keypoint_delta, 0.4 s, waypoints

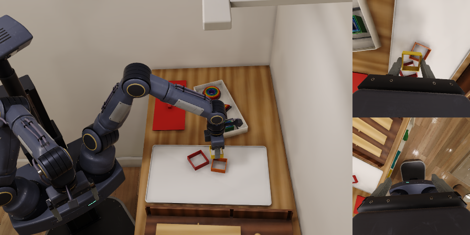R -377 1048 606, 0 100 0, -85 0 -53, 110. L 64 1279 969, 0 100 0, 8 0 -100, 49. Base. Camera 1358, -6 74 67, 100 8 0

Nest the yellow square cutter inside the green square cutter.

R500500500500500500500500500 L553502646508500508488500493 B500500500
